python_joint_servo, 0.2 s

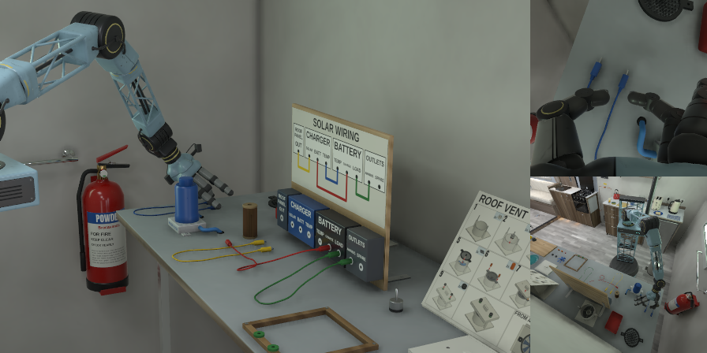R joints -25 68 7 73 105 -27 0, 918 363 43, 58 -10 -81, -1 -99 12, 28, tips 0 -26 157, 30 125 157, 0 25 160, -30 125 157. Torso joints 660. Camera -490 -1793 780, 59 77 -25, 79 -61 0
arm.servo_j([-0.440, 1.185, 0.117, 1.282, 1.838, -0.476, 0.002])
arm.gripper.move(0.028)
arm.move_thumb(0.000, -0.026, 0.157)
arm.move_index(0.030, 0.125, 0.157)
arm.move_middle(0.000, 0.025, 0.160)
arm.move_ring(-0.030, 0.125, 0.157)
torso.move(0.660)

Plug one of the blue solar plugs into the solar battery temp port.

arm.servo_j([-0.425, 1.211, 0.120, 1.251, 1.838, -0.471, -0.015])
arm.gripper.move(0.027)
arm.move_index(0.030, 0.124, 0.157)
